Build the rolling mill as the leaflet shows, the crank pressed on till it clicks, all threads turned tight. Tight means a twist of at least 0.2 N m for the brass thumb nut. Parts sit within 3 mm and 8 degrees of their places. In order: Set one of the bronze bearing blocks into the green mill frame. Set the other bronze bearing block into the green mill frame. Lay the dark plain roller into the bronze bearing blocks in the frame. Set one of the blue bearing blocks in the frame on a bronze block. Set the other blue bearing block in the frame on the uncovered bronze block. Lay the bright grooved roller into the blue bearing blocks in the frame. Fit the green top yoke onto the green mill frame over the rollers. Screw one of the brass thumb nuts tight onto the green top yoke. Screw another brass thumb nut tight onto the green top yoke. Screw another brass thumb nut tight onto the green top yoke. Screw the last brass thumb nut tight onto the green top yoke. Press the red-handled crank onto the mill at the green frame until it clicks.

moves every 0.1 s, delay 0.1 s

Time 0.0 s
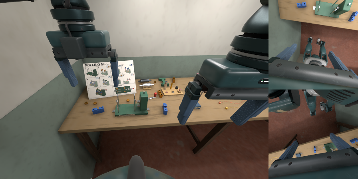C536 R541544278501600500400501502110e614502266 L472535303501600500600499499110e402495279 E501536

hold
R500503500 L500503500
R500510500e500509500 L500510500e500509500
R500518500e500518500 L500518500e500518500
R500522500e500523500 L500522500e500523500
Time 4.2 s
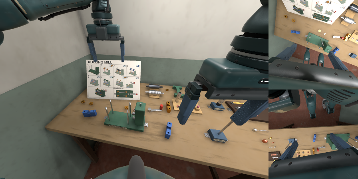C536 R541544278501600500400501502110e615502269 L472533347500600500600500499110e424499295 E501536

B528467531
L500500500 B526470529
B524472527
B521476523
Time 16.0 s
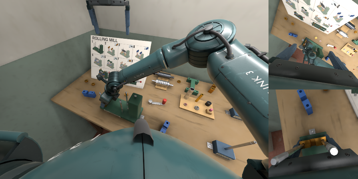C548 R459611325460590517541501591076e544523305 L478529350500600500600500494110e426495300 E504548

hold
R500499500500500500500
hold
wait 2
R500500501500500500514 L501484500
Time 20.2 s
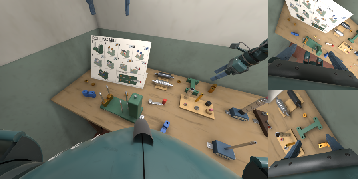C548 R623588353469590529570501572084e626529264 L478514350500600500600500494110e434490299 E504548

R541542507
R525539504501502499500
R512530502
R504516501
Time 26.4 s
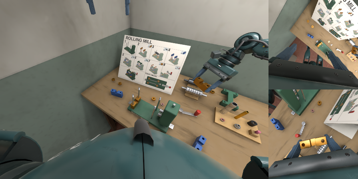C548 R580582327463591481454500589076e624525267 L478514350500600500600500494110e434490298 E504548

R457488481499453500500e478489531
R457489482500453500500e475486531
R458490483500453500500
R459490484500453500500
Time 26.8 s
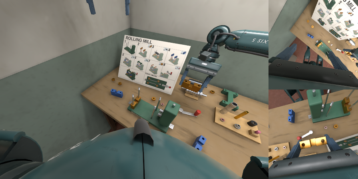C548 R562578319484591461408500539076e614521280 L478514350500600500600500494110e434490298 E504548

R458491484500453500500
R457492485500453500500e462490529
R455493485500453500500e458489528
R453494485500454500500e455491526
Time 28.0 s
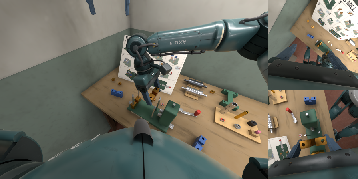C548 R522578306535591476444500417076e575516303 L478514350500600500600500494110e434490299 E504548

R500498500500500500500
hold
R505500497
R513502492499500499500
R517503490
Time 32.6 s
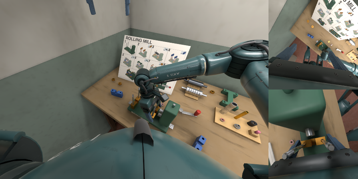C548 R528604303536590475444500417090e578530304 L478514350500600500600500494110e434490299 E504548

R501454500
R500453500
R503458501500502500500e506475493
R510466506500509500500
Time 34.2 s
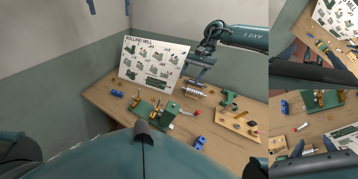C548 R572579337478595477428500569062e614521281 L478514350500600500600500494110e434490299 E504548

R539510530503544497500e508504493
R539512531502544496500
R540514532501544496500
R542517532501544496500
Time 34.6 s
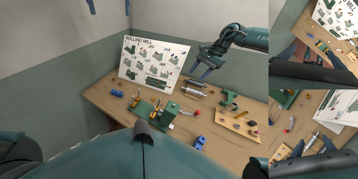C548 R589584350474596495484501599062e616524279 L478514350500600500600500494110e434490299 E504548

R542523531501544496500
R539531529500542496500
R533535524499535497500
R520532515500522498500
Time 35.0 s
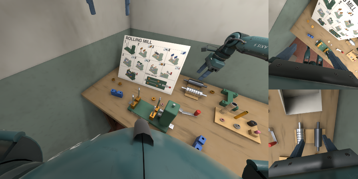C548 R606596362480598509543501590062e613530284 L478514350500600500600500494110e434490299 E504548

R509524507500509499500
R502513502500502499500
hold
hold
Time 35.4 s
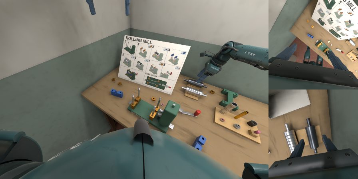C548 R608602364482598510551500586062e612533285 L478514350500600500600500494110e434490299 E504548

hold
R497508498
R495517497e501504499
R496523498e499507501
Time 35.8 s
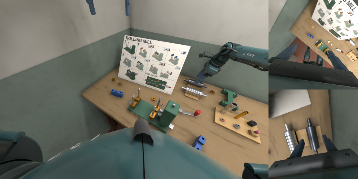C548 R607606363482598510551500586062e612534285 L478514350500600500600500494110e434490299 E504548

R498523499e497508502
R499520500
R500514500
R500507500
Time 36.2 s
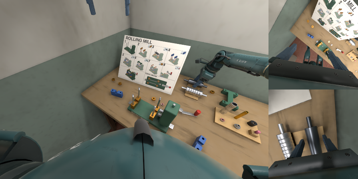C548 R606614363482598510550500586062e611537286 L478514350500600500600500494110e434490299 E504548

R500502500501500500500
hold
R500500500500500500467
R500500500
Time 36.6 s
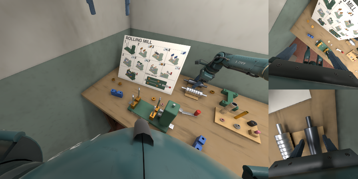C548 R606614363482598511551500586059e611537286 L478514350500600500600500494110e434490299 E504548

hold
hold
hold
hold
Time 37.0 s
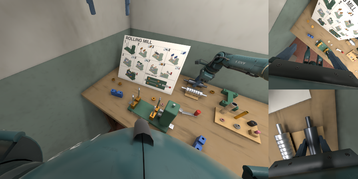C548 R606614363482598511550500586039e611537286 L478514350500600500600500494110e434490299 E504548

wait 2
R500486499
R499471497
R494451492
R488440482
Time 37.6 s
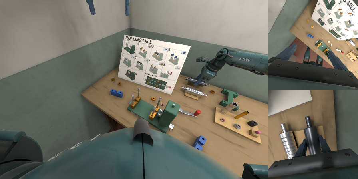C548 R605605361483598510550500586039e614532283 L478514350500600500600500494110e434490298 E504548

R481441472501501501500
R475450464
R468460460500501501500e518479466
R462465459e514483469
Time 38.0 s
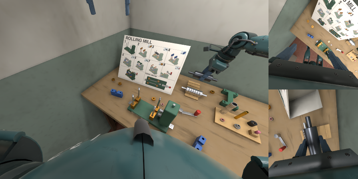C548 R596585347482598511551500586039e622521269 L478514350500600500600500494110e434490298 E504548

R457470459500501500500e510488475
R453474460e507491481
R450479463500501501500e503491488
R447482465500501501500e498488496
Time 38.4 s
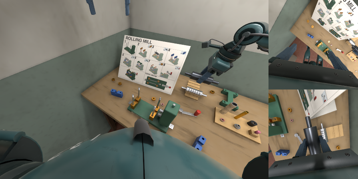C548 R577575330483598511553500585039e626517261 L478514350500600500600500494110e434490298 E504548

R444486468e493486505
R441487472500501500500e488483513
R439491476500501501500e481480521
R438494479500501501500e475478526
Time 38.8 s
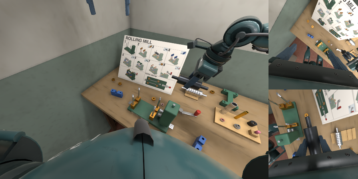C548 R553572318483598511554500584039e621510265 L478514350500600500600500494110e434490298 E504548

R436497483500501501500e467477532
R436500487e459478536
R437504491500501501500e453482537
R441508495e452486534
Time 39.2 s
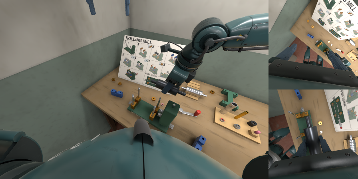C548 R528573312484598511555500583039e605501280 L478514350500600500600500494110e434490298 E504548

R455511499
R471512501
R486507501
hold
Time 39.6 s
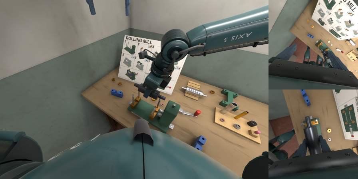C548 R514579312483598511555500583039e592500288 L478514350500600500600500494110e434490298 E504548

hold
hold
R499508500500501500500
R498520499
R499529498500501500500
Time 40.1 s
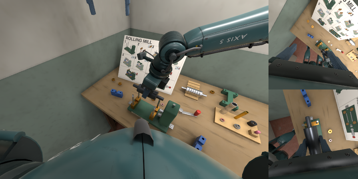C548 R514581312483598511556500583039e591502290 L478514350500600500600500494110e434490299 E504548

R500531500
R500532499e492512510
R500532499e491513510
R500530499e491515510
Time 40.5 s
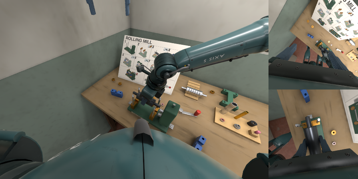C548 R514596312483598512557500582039e588508295 L478514350500600500600500494110e434490298 E504548

R500527500e493515509
R501519500e495511506
R501512499e497506503
R500507499
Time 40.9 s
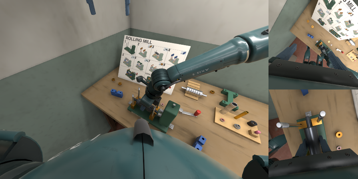C548 R514607312483598511557500582039e585513298 L478514350500600500600500494110e434490298 E504548

R500506499
R500503500
hold
hold
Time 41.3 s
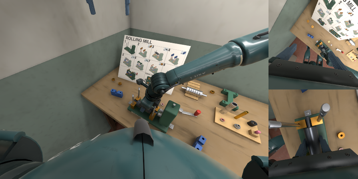C548 R514610312483598512557500582039e585514299 L478514350500600500600500494110e434490299 E504548

hold
R500497500
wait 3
R500500500500500500514 L495500493500493500500e491495495
L490500486500485500500e482490488
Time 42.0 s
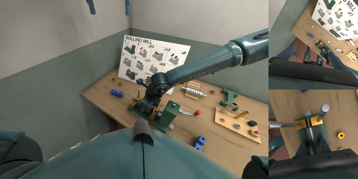C548 R513610312483598512557500582043e585514299 L478514349500600500600500498110e433490298 E504548

L483499479500475500500e472488484
R500498499 L480499475500466500500e468490481
R500488499 L478499472500460500500e467491479
R500474499 L478500472500458500500e469492477
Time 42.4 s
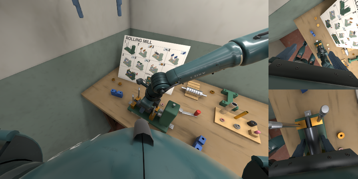C548 R513608312483598511557500582053e585513298 L470514339500600500591500542110e420485290 E504548

R501461500 L478499472500457500500e471492476
R500454500 L479499473500456500500e474492475
R499452500 L479499473500456500500e476493474
R497454501500498500540 L478499472500457500500e477495473
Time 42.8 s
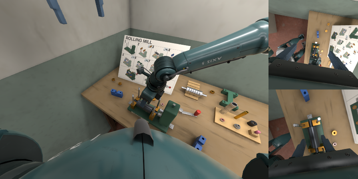C548 R513590312483598512557500582053e589504292 L461514328500600500548500588110e408482279 E504548

R486459509499486498540 L478499472500459500500e477496472
R473465517499471497539 L479499473500462500500e479497473
R463475523498461496500 L482500479499471500500
R459485525499457495500 L487500485499481500500
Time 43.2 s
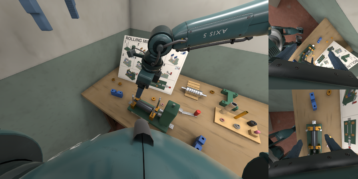C548 R504575318484599504524500597086e583503295 L452514317500600500497500600110e400481268 E504548

R459494526500455494500 L494500492500491500500e493504496
R461502526501455495500 L498500497500497500500
R462510526502455495500
R464517526503455496500
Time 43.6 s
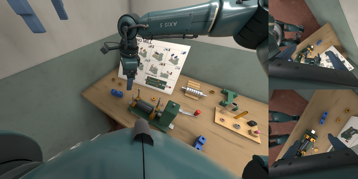C548 R487574329492600496460501592098e560512303 L451513315500600500488500599110e397482267 E504548

R466528525504455496500
R470539523505456496500
R476549519505461497500
R484553514505468498500
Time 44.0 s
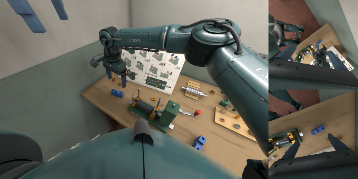C548 R474589338499600497414501551098e540526305 L451513315500600500488500599110e398482267 E504548

R492546509504480499500
R497533505502491500500
R500518502
hold
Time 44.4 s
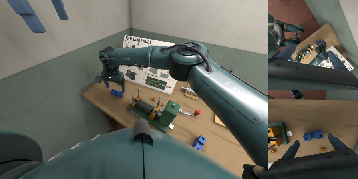C548 R471604340500600500406500534098e536535304 L451513315500600500488500599110e398482267 E504548

hold
hold
hold
R500510501
R500519501500501500500
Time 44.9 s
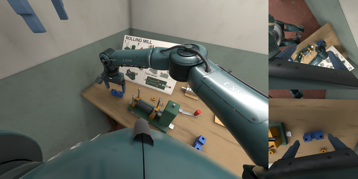C548 R471604340500600500406500534098e536535305 L451513315500600500488500599110e398482267 E504548

R500521500
R500515500
R500508500
hold
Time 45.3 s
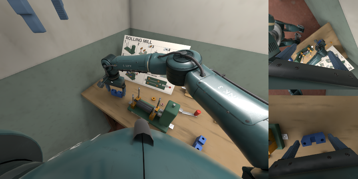C548 R471612340500600500406500535098e535539304 L451513315500600500488500599110e398482267 E504548

hold
R500500500500500500467
hold
hold
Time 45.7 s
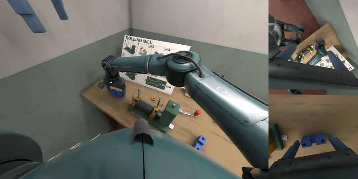C548 R471612340500600500406500535090e535539304 L451513315500600500488500599110e398482267 E504548

hold
hold
hold
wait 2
R500485500
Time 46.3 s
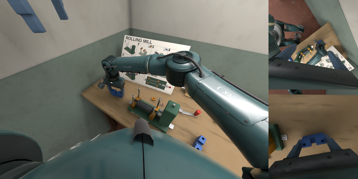C548 R471612340500600500406500535076e535539304 L451513315500600500488500599110e398482267 E504548

R502468499500502500500
R507450496500510500500e514465502
R513441491500519500500
R523440485500529500500
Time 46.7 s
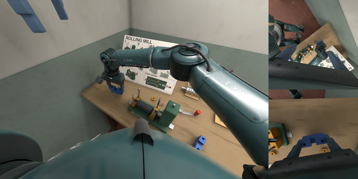C548 R474598339500600500410500544076e540527305 L451513315500600500488500599110e398482267 E504548

R531445478500535501500
R540453473500540501500
R545461469499543500500e552460488
R550469466499546500500e553463483
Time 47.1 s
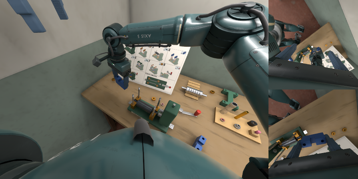C548 R488577330499600501444499583076e560510302 L451513315500600500488500599110e397482267 E504548

R552476464499547500500e554468478
R554484463499547500500e554473473
R555491463499546500500e553478469
R554499463499543500500e551484468
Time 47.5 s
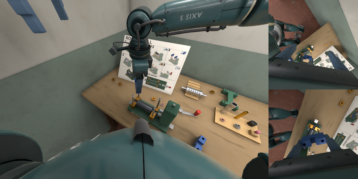C548 R510568315500600501508499600076e583498292 L451513315500600500488500599110e398482267 E504548

R550507466499538500500e547491469
R537514475500528500500
R523517484500517500500
R510511493
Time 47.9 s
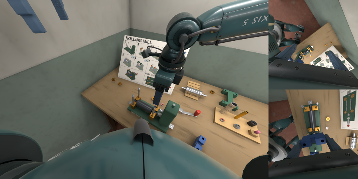C548 R527572302499600501553499585076e597497282 L451514315500600500488500599110e397482267 E504548

R503503498499502500500
hold
hold
R494503504500500499500
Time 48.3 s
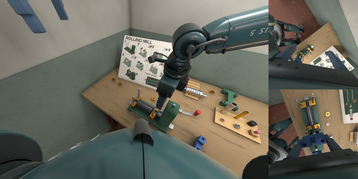C548 R529574301500600500556500583076e598497282 L451514315500600500488500599110e397482267 E504548

R490506508
R492507507499500499500
R496506503 L500500500
R499506500
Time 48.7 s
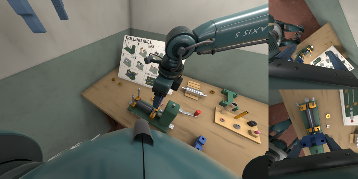C548 R526577304501600499556500583076e594498286 L451514315500600500488500599110e398482267 E504548

R500506500
hold
hold
hold
